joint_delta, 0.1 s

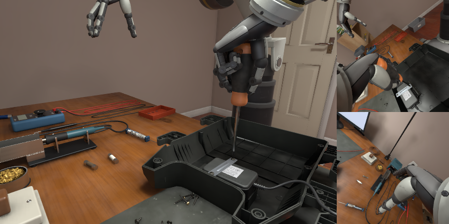R joints 107 34 -107 109 -125 69 -95, 592 -70 279, 0 0 -100, 100 0 0, 81, tips 13 -10 103, 18 89 104, 3 90 105, -11 90 102, -24 88 86. L joints 85 58 -94 90 120 -64 -66, 520 234 187, -12 2 -99, -3 100 3, 19, tips 13 -23 104, 20 -54 104, 6 -56 103, -9 -36 47, -18 -35 43. Torso joints 264. Camera 836 427 254, -61 -73 -30, -77 64 1

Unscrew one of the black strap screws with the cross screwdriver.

R505498503495505501495500 L499553458574432664715485t503478492i498507499m499507498r500500500l500500500 T497
